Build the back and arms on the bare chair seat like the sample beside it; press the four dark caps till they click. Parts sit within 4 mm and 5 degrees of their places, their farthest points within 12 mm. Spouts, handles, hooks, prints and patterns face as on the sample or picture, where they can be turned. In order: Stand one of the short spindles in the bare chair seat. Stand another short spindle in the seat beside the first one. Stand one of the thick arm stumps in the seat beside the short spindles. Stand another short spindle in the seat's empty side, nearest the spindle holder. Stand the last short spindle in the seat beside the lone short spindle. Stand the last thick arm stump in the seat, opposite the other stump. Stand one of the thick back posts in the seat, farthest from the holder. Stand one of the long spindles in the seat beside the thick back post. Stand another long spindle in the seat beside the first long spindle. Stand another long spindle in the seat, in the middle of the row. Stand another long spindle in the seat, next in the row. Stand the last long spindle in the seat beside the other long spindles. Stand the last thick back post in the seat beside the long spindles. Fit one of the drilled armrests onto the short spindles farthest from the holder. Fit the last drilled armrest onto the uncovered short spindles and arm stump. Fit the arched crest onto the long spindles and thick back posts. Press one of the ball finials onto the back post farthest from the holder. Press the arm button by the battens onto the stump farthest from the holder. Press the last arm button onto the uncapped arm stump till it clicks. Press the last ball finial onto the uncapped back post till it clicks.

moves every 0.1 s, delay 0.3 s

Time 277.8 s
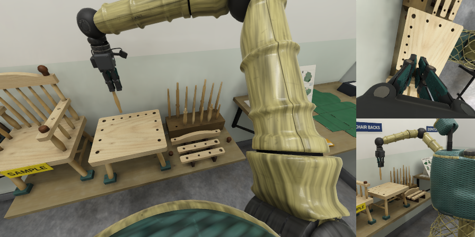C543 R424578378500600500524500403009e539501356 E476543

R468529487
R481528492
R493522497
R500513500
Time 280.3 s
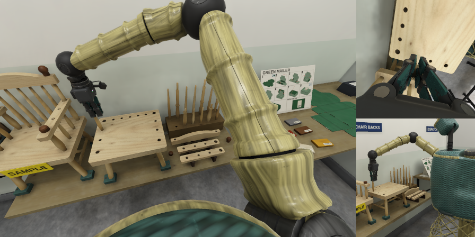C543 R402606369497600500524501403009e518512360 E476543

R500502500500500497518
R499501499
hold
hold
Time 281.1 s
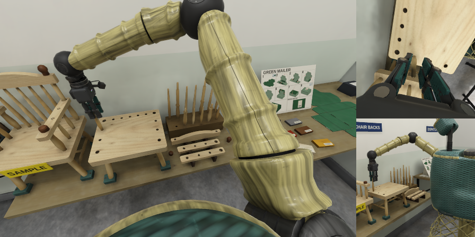C543 R402605368500600500524500403027e517512359 E476543

R512459505
R526463510
R539473514
R548483517e546490502
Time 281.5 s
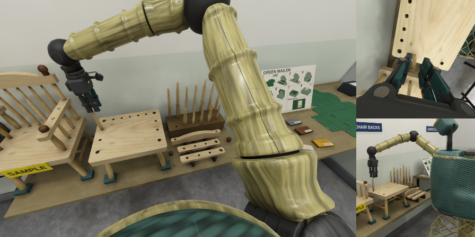C543 R405591370500600500524500403027e522506357 E476543

R551492518e547494502
R551499518
R551504519
R551506519
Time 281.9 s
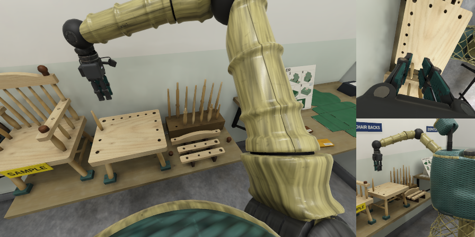C543 R424583377499600500524501403027e541502357 E476543

R551509519
R550511518
R549512518
R549513518
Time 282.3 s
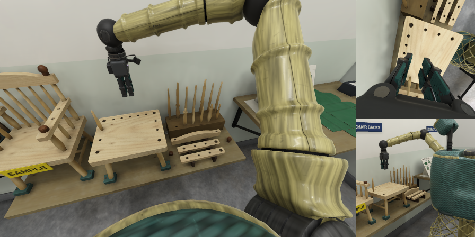C543 R447586385499600500524501403027e563505359 E476543

R549513518
R549514517
R548515518
R548516517
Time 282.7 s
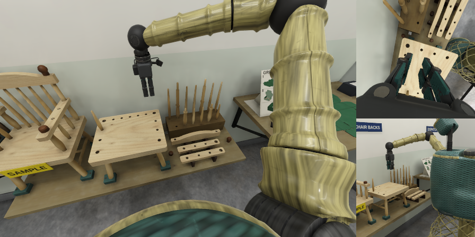C543 R469591393499600500524500403027e583511358 E476543

R548516517
R548517518
R548518517
R548520517
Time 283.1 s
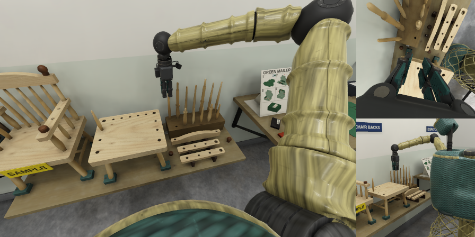C543 R491598401499600500524501403027e600518355 E476543

R546521516
R545524516
R543527516
R537532513
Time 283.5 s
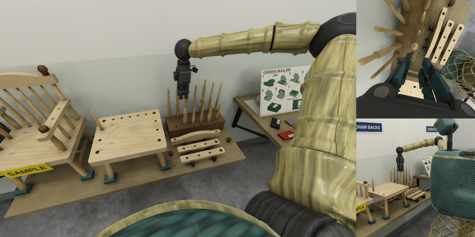C543 R512607409499600500524500403027e616527351 E476543

R528535510
R516531506
R506522502
R501513500
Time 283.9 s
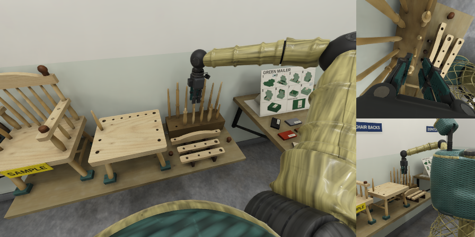C543 R529621415499600500524500403027e625536348 E476543

R500506500
R499502500
hold
hold
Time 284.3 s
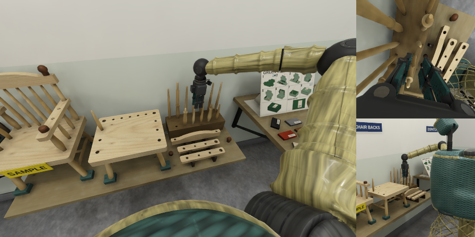C543 R531628416500600500524500403027e626539349 E476543

hold
hold
hold
R499499499
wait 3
R499507500499500500500
